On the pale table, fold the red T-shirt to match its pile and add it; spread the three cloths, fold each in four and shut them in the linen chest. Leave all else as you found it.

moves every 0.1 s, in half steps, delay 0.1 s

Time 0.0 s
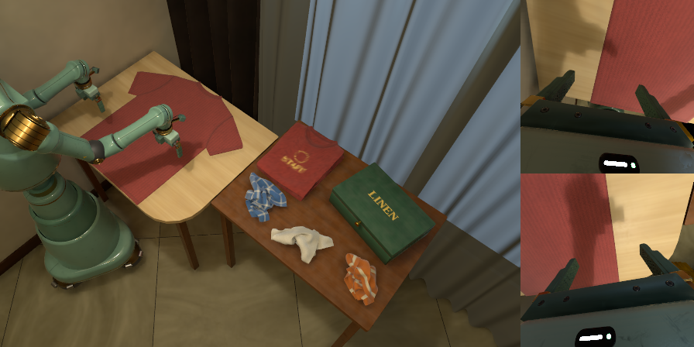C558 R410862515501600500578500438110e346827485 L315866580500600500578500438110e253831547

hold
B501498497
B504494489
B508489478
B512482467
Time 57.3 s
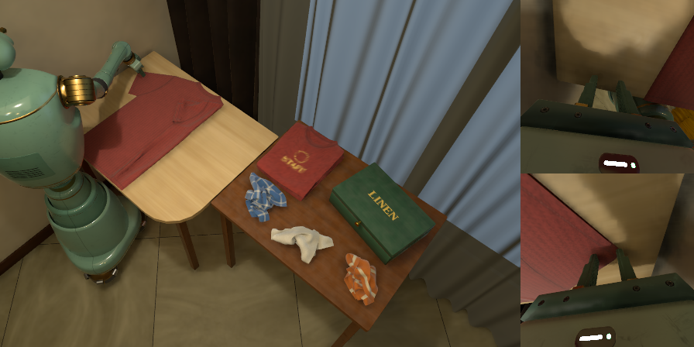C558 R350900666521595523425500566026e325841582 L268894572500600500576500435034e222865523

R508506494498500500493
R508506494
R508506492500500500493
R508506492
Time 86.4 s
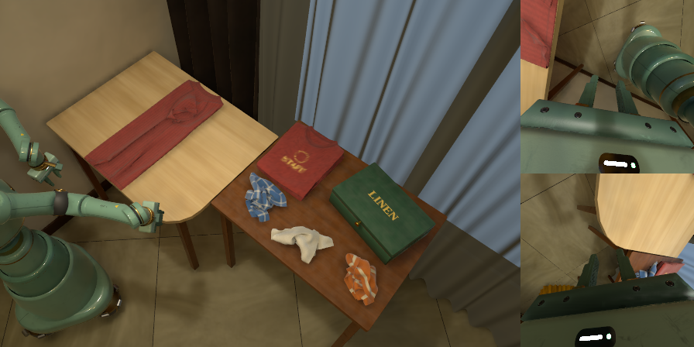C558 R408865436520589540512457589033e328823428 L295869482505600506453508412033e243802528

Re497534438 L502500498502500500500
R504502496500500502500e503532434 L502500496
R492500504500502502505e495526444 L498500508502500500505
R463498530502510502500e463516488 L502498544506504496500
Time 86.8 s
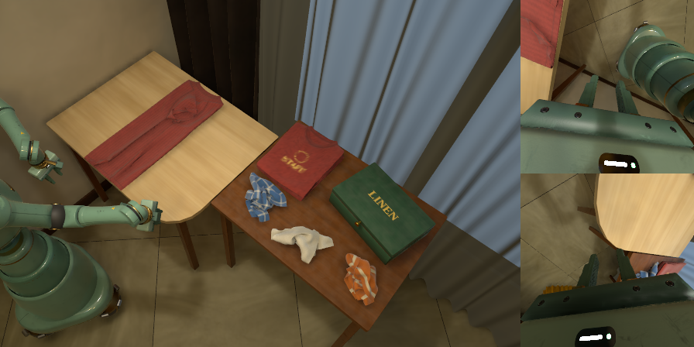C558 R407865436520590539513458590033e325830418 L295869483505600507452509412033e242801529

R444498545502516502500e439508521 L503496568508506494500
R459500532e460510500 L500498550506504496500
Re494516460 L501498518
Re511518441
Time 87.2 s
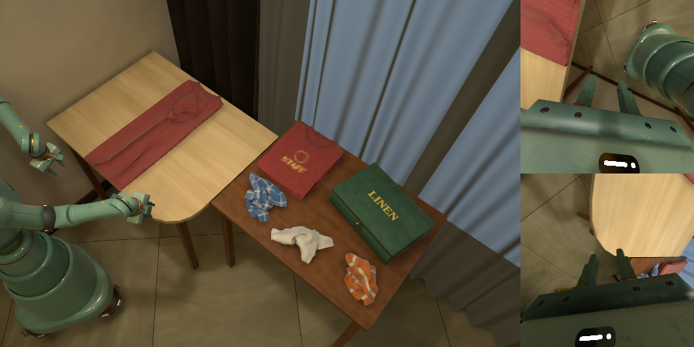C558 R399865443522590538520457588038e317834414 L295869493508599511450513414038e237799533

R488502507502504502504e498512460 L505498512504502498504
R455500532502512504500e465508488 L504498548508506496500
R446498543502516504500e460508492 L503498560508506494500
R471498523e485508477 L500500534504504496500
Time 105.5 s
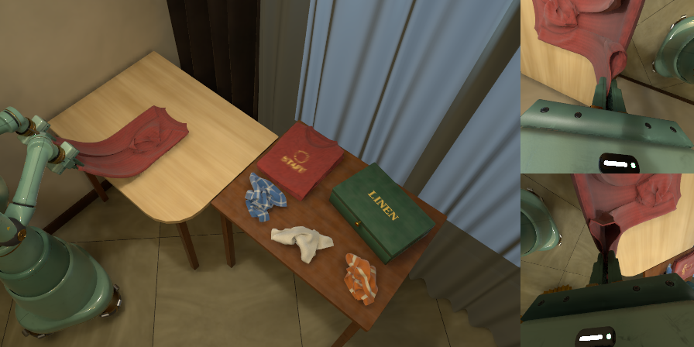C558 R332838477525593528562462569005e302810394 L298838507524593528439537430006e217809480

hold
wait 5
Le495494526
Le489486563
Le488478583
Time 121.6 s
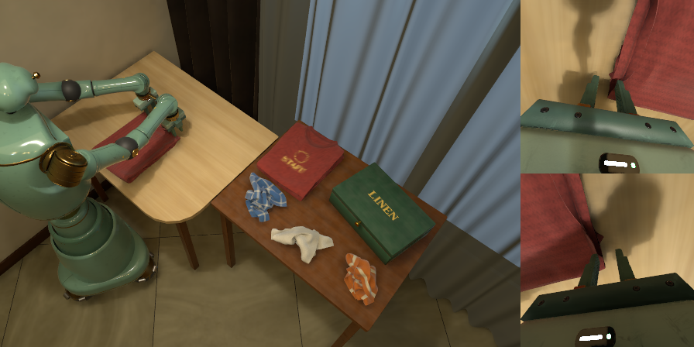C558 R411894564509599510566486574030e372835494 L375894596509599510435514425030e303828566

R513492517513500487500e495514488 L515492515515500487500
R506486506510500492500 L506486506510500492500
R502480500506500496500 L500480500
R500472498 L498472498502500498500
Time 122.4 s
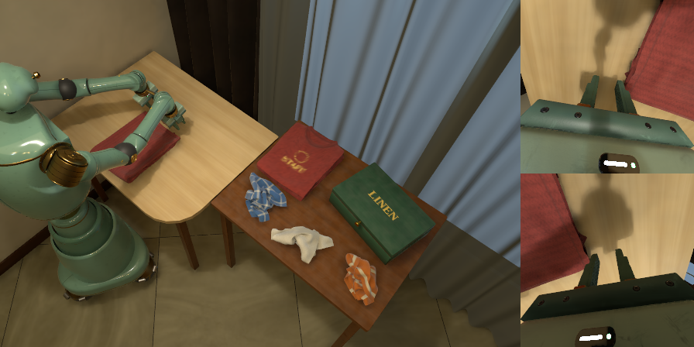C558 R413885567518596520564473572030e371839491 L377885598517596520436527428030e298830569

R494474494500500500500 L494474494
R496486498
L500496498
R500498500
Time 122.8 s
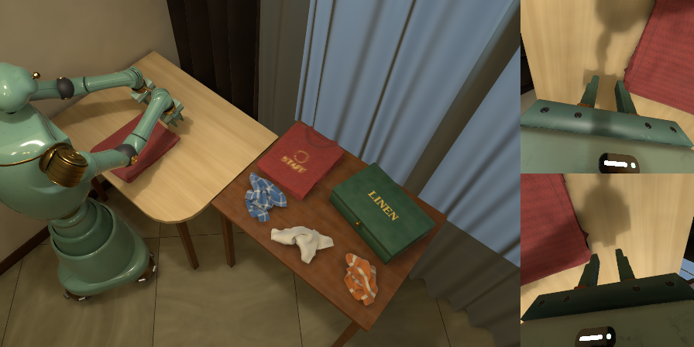C558 R412880566518596520564473572030e371839490 L377880597518596521437528428030e296830570

hold
R498498496500500500505 L498498500500502500505
R487498485500504500500e501514484 L496498496500506502500
R474500467498508502510 L494500490498512504511
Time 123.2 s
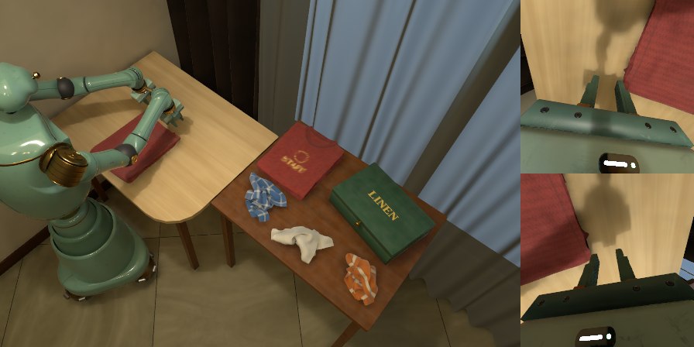C558 R412879565518596520564473572035e371840488 L377879597518596521436528429035e296830570

R455500446496512506500 L489500482496520506500
R441500431494514508510 L485500477496528508511
R435500427494516508500e487542443 L483500477496530508500
R433502429494518508511e493536442 L485500477496530508510
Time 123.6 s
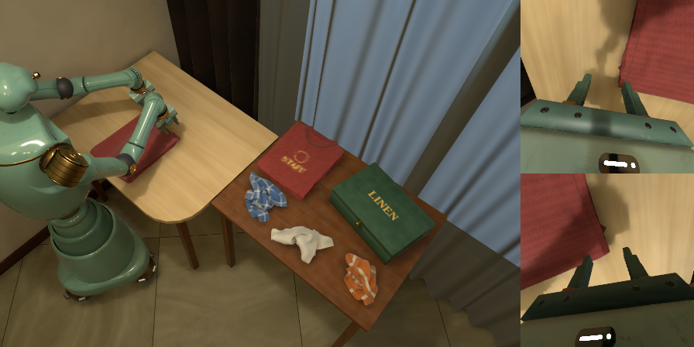C558 R401879553516597516571477566055e368850478 L374880593516597516423523440056e294831571

R435502435492518508500e496528450 L487500477496530510500
R437502437492516510510e500522454 L487500477494530510511
R437502441492516510500e504518458 L487500479494530510500
R442502449492518508511e508512464 L487500479496530508510
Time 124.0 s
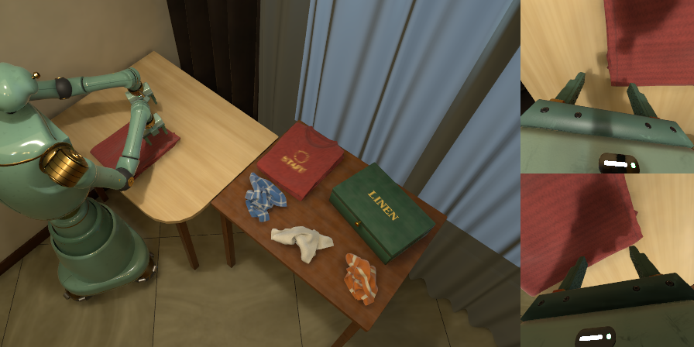C558 R387880539512599511580484557076e367855467 L371880589512599510410515458077e293831572

R444502455492518508500e512508467 L489500478496530508500
R446500458494516510510e519504471 L491500480494530510511
R450502464494516510500e531498477 L493500480494530510500
R455502470492518510511e543490484 L493502480496530510510
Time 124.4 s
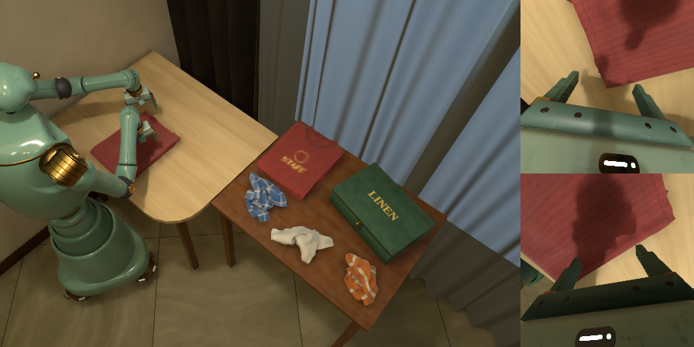C558 R377880531508599507587490548097e369856462 L369880585508600505403509477098e293831571

R459500476492518510500e542488490 L493502480496530508500
R463500482494518508500e530490497 L495500482496530508500
R465502490496522506500e512494501 L499500482496530506500
R466502496496528504500e498498504 L503502480498532504500
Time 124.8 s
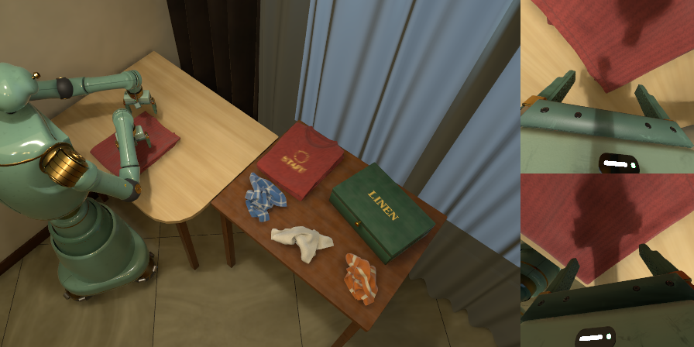C558 R367881525502600501594498535108e377854459 L368881580501600501400501502108e296830570

R462502502498532502500e488502509 L509502476500532502500
R462504508500532502500e480506511 L515504471500532500500
R460508510500534502500e473508513 L520506467500534500500
R459508512500534500500e467508514 L522508465500534500500
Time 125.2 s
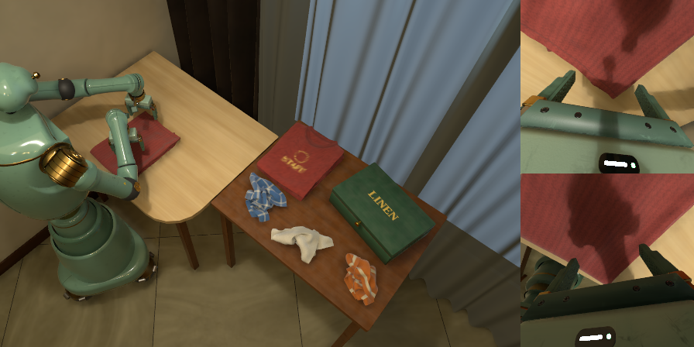C558 R360882526500600500599500515108e375855461 L370881575500600500403500524108e298830569

R459510512500534500500e465506514 L524510465500534498500
R463510514500532500500e465506512 L523512469500532498500
R469512511500532500500e460508508 L521512473500532500500
R474514509500532500500e456510502 L517512477500532500500
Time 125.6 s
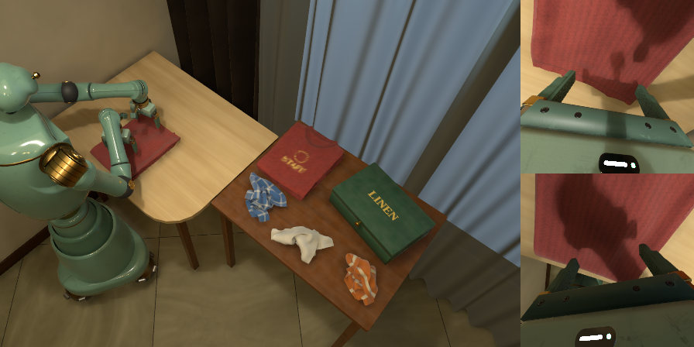C558 R351884529500600500599500486108e365857464 L376884568500600500414500550108e304830563

R484516507500528500500e456510496 L511514485500528500500
R492516504502522500500e458510492 L506518492500522500500
R496522500502514500500 L502522498500514498500
R498530498 L500528498
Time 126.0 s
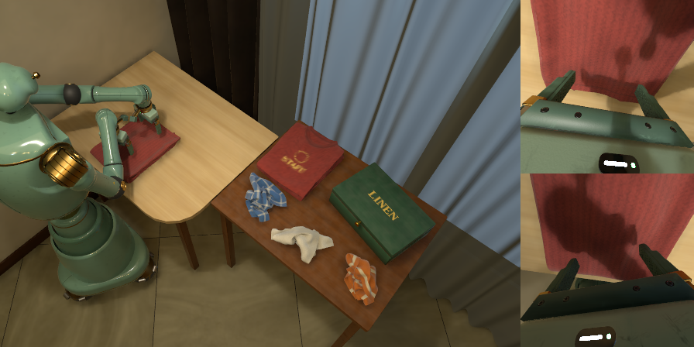C558 R348887531500600500595500468108e358858464 L378887565499600500424499565108e306829561

R500534498 L500534500
R498536500e475504489 L500536498
R498532500e492502492 L500532500
R500522500e496502494 L500522500
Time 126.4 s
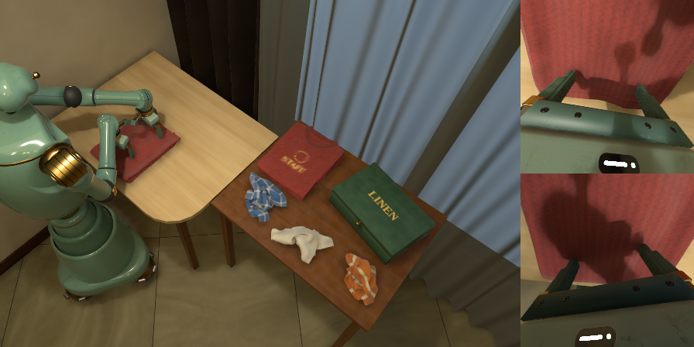C558 R347895531500600500594500466108e350860461 L378894565500600500426500567108e306831559

R500510498e498502496 L500510500
L498502498
hold
R500500500
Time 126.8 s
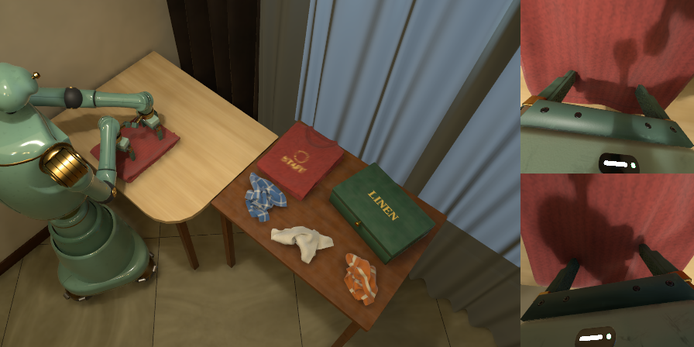C558 R348898530500600501594500466108e350860460 L378897565500600500426500567108e306832558

hold
R500502500 L500500500
L500504500
hold
R498502500 L500504500
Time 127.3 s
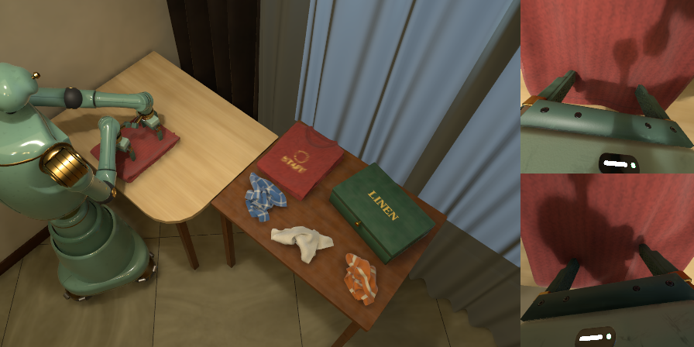C558 R348898531500600501594500466108e349860460 L378898565500600500426500567108e306832558

L500506500
R500502498 L500506500
hold
hold
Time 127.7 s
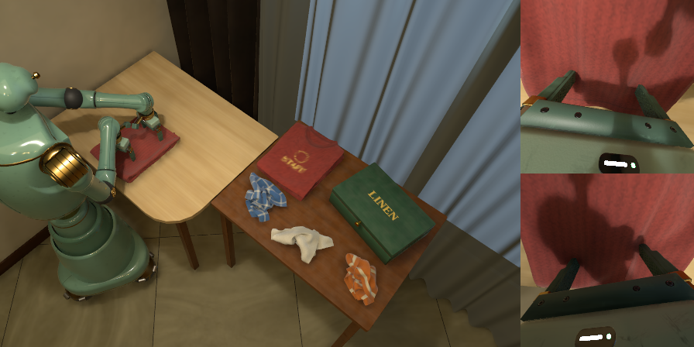C558 R348898530500600501594500466108e349860460 L378899565500600500426500567108e307832558

hold
L500502500
R500502500
R500504500 L500504500
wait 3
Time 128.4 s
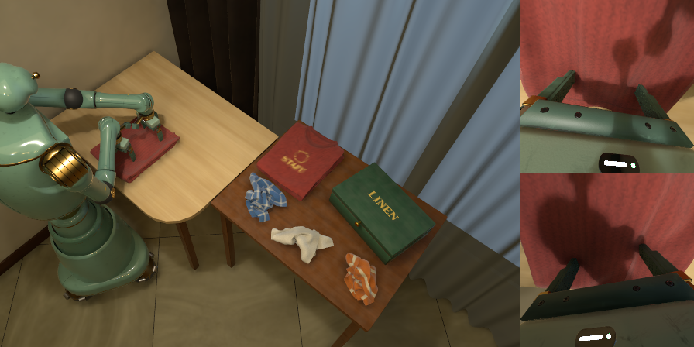C558 R348899530501600501594500466108e349860460 L378899565500600500426500567108e307832558

R500502500
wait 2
R500502498500498500500 L498504500500498500500
R508502494498486500500 L490504506500484500500
R515502487498472502500 L483504515500470500500
R523502487498466502500 L479504519500464502500
R525504487500464500500 L475504517500464502500
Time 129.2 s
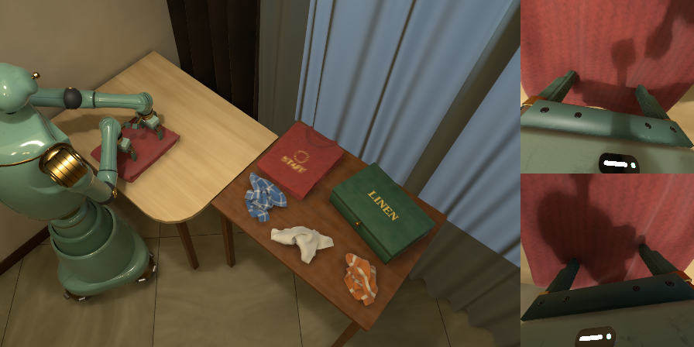C558 R349899529500600500597500476108e351860459 L376899566500600500419500559108e305833559

R527504487500464500500 L475504515500464500500
R528502489500464500500 L473506515500464500500
R530502491500464500500 L473506513500464500500
R530504493500464500500 L470504511500464502500
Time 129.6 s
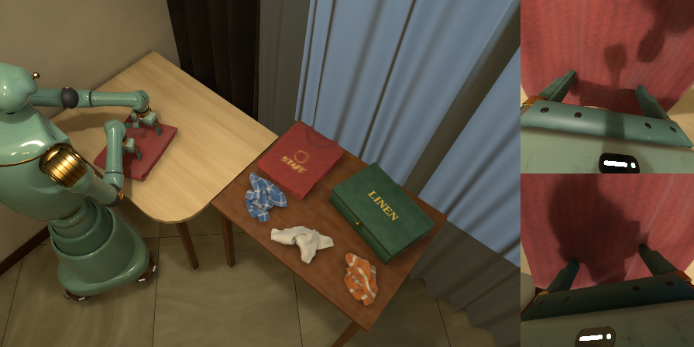C558 R355899527500600500600500502108e358860456 L372899569500600500407500536108e300835561

R530504495500464500500 L470504507500464502500
R530504497500464500500 L470506507500464500500
R530504499500466500500 L470506503500464500500
R532504501500464500500 L470504501500464502500
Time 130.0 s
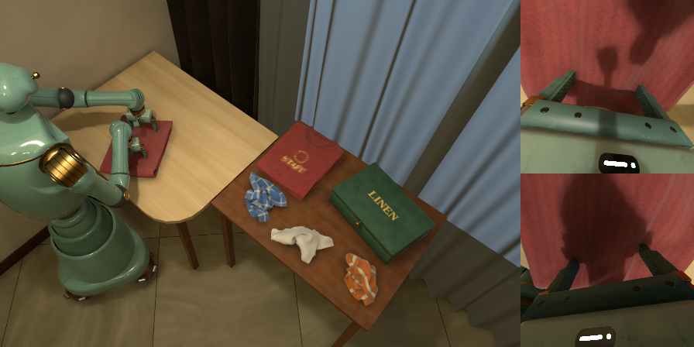C558 R360899526500600500596500528108e364860455 L366899571500600500401500511108e294838563

R532504501498464500500 L470506501500464502500
R530504503498464500500 L470506499500464500500
R530504505500464500500 L470506497500464500500
R528504507500466500500 L472506493500466502500
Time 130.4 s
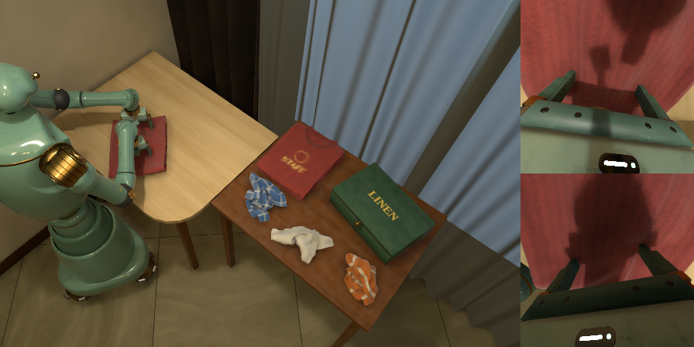C558 R367899526500600500585500552108e370858455 L360899571500600500401500484108e288841564

R520504505500478500500 L480506495500476502500
hold
hold
hold
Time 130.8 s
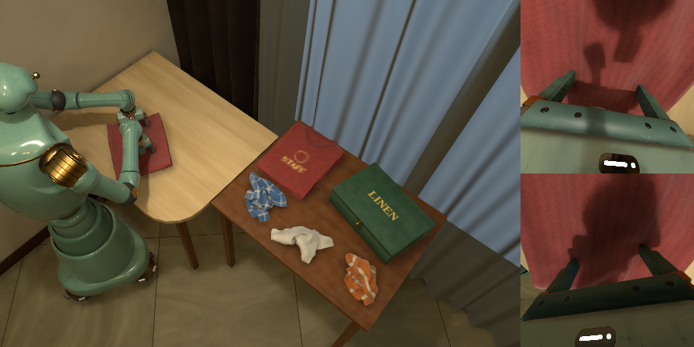C558 R371899527500600500576500565108e373857456 L356899570500600500405500468108e284843565

hold
R504504500498496500500 L494506498500496500500
R514504503498484500500 L486506497500484502500
R524504509500472502500 L476506493498472502500
R529504513500466502500 L471504489498466500500
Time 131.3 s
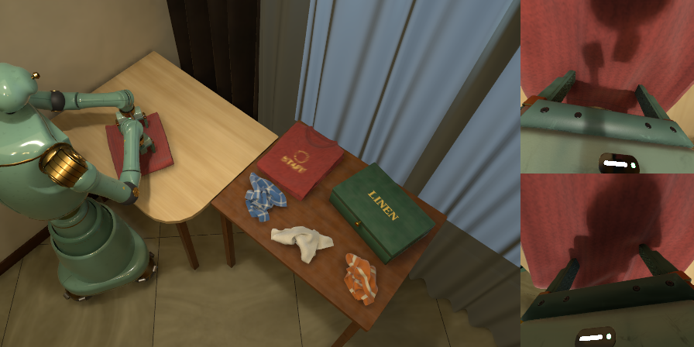C558 R372899528500600500571500571108e374856456 L355899570500600500408500461108e283843565

R529504513500464500500 L471504487500464500500
R527504515500464500500 L473506485500464502500
R525504517500464500500 L475506483500464502500
R523504519500464500500 L477506481500464502500
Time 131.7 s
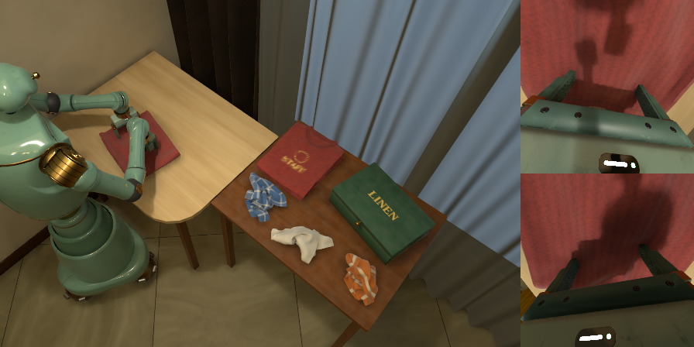C558 R378899531499600500547500588108e379853459 L349899566500600500423500436108e276847564

R521504519500464500500 L477504481500464502500
R521504521500464500500 L479506479500464502500
R519504521500464500500 L481506477500464502500
R517504523500464500500 L481506475500464502500
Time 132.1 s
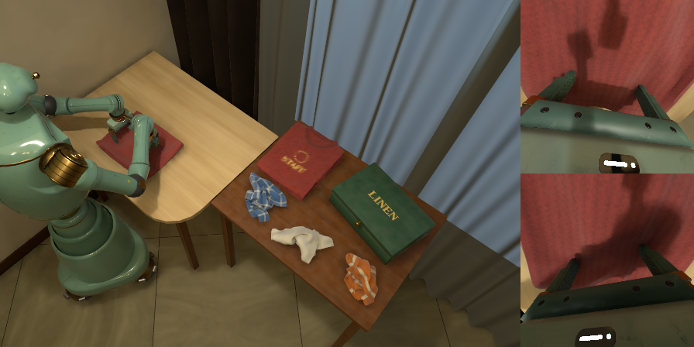C558 R382899535499600500523500597108e382851463 L345899562500600500442500418108e273849562

R515504525500464500500 L483506475500464502500
R513504523500466500500 L485506473498464502500
R513504525500466498500 L487506471498464502500
R509504526500464498500 L489504470500464502500
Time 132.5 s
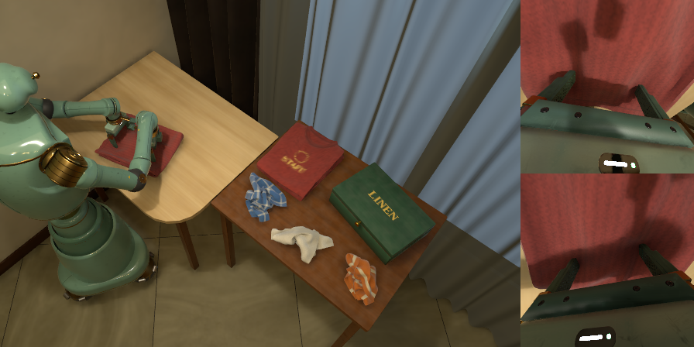C558 R385899540499600500501500600108e382849467 L342900558500600500463500407108e271851559

R507504526500464500500 L489504470500464502500
R505504528500464500500 L491506470500466500500
R503504528500464500500 L493504470500464500500
R501504528500464500500 L495504468498464502500
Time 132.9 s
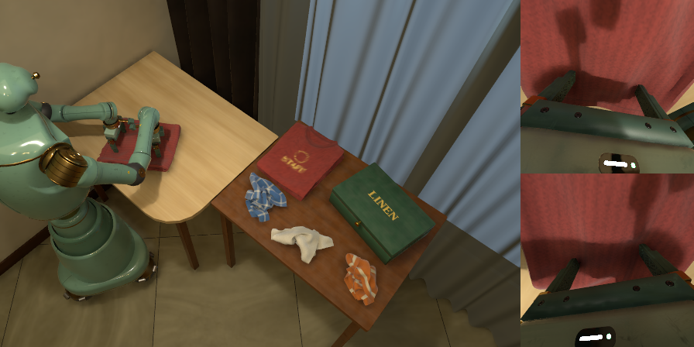C558 R386899546499600500471500596108e380846475 L340899551500600500491500400108e269854555

R501504526500464498500 L497506468498464502500
R497504526500464498500 L499504468500464502500
R493504524500466500500 L498504466500464502500
R489504521500466500500 L498506464500466500500
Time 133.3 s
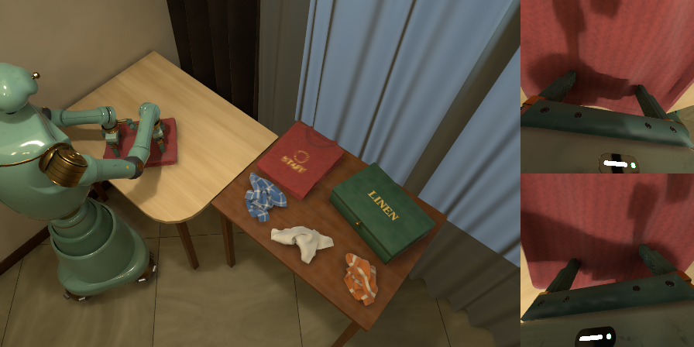C558 R386899552499600499448500585108e378844480 L340900544500600500517500402108e269856550

R487504519502464500500 L498504462500466500500
R483504517502464500500 L498504462500464502500
R479504515500464498500 L500504460498464502500
R477504515500464498500 L500504460498464502500
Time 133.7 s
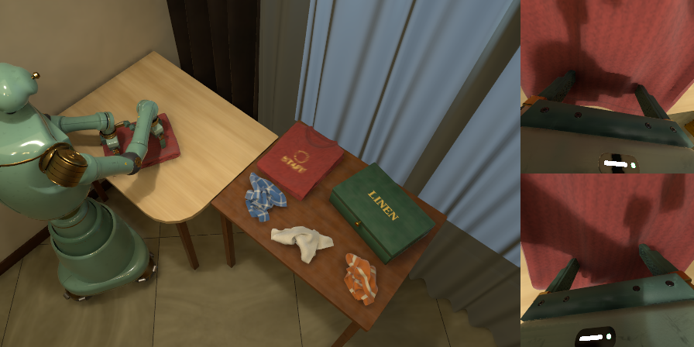C558 R383899555499600500430500571108e376843483 L340900538500600500539500408108e269858544

R475504513500464500500 L500504460500464500500
R472504509500464500500 L502504460500464500500
R470504507500464500500 L502504462500466502500
R468504505500464500500 L504504462500464502500
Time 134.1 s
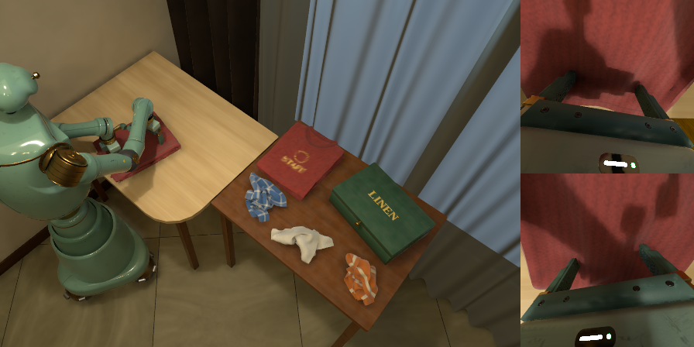C558 R377899558500600499412500547108e373842486 L341900529500600500564500423108e271860534

R468504503500468500500 L504504464500468500500
R474504497500480500500 L497504472500480500500
R482504491 L489504480
R487504487 L487504485
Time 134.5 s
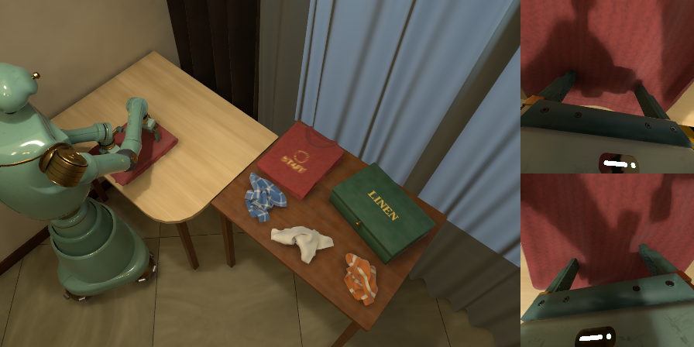C558 R372899558500600499406500534108e371843486 L341900523500600500575500434108e270861528

R489504486 L489504486498500502500
hold
L496504496
hold
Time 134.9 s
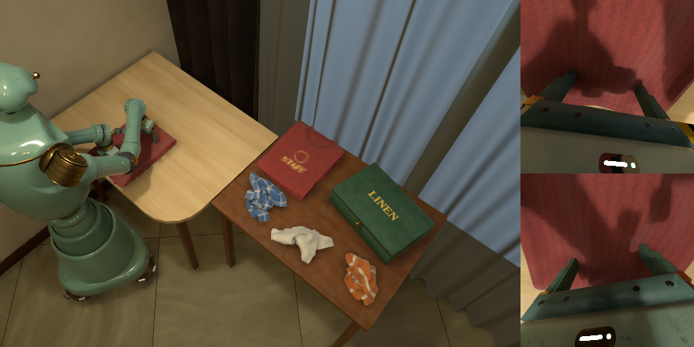C558 R370899556500600500406500534108e371844484 L340900522500600500575500434108e270862527

hold
R500496498500500500500 L496498498
R500490498e496504498 L498490498
R500486498e494504498 L498486498
R500484498e496500500 L500482500
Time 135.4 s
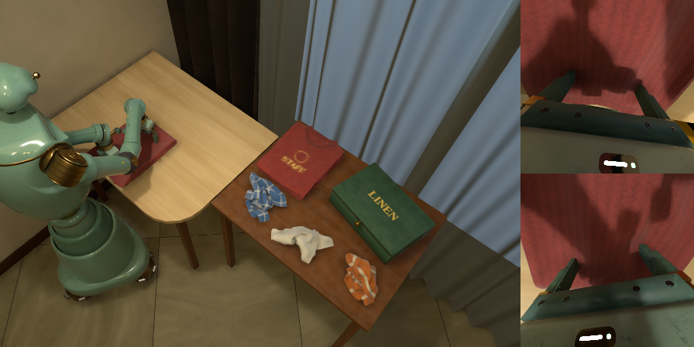C558 R370898556500600500406500533108e371844484 L340899522500600500575500434108e270862526

R500482500e498498502 L500482500
R500484500e496500502 L500484500
R500490500
L500496498
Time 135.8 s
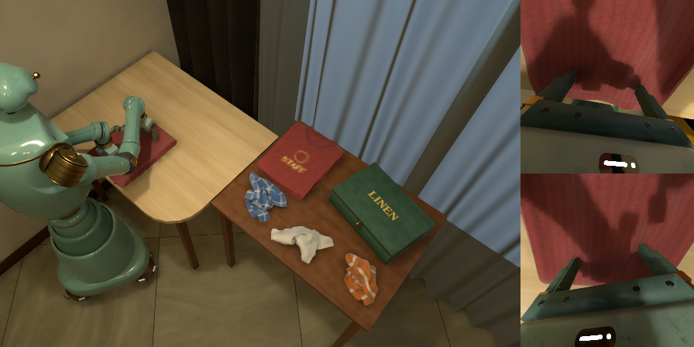C558 R370894556500600500406500534108e371845484 L340895522500600499575500434108e271862523

hold
hold
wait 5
R500494502e490498500 L500494500e498496504
R500480502e470488501 L500480500e498482502
